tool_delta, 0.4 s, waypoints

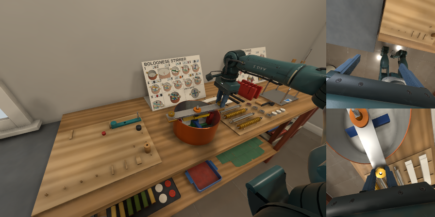R 283 341 516, 0 100 -1, -22 1 98, 26. L -333 169 50, 0 100 0, 91 0 41, 110. Base. Head -24 36. Camera 479, 0 59 81, 100 0 0

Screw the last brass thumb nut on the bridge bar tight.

R499501500500500608491 L500500500 B500500500 E499500
